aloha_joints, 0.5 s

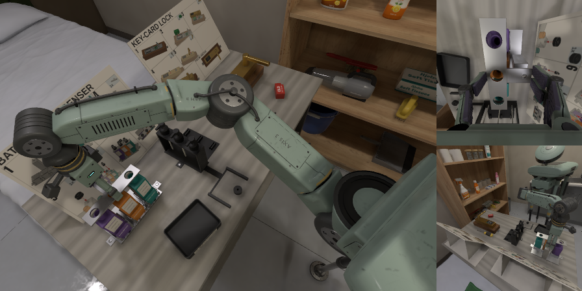R joints -4 114 -90 69 112 -99 146, 673 394 950, 0 -1 -100, 94 34 0, 84. Torso joints 566. Base. Camera 258 271 1509, 48 -28 -83, -61 -79 -9
[-0.078, 1.988, -1.570, 1.209, 1.958, -1.719, 2.544, 0.70, 0.566, 0.000, 0.000, 0.000]

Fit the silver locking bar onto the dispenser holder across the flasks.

[-0.050, 1.955, -1.571, 1.254, 1.944, -1.686, 2.565, 0.64, 0.566, 0.000, 0.000, 0.000]
